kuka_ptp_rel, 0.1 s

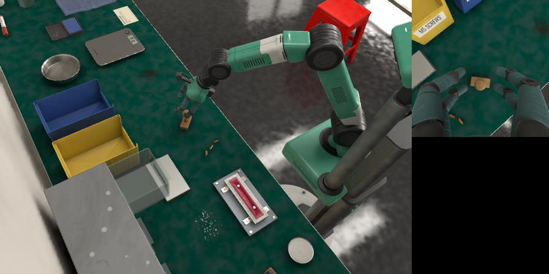R joints -51 27 93 -1 34 90, 440 466 114, 28 34 -90, 78 -63 1, 52, tips 18 -34 146, 18 34 146, -18 34 146, -18 -34 146. Torso joints 637. Camera -228 879 1096, 43 -35 -83, -54 -84 7

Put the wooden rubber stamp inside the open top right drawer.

PTP_REL {A1 0.05, A2 0.08, A3 -0.14, A4 0.06, A5 0.15, A6 0.00}
GRIP(52.6)
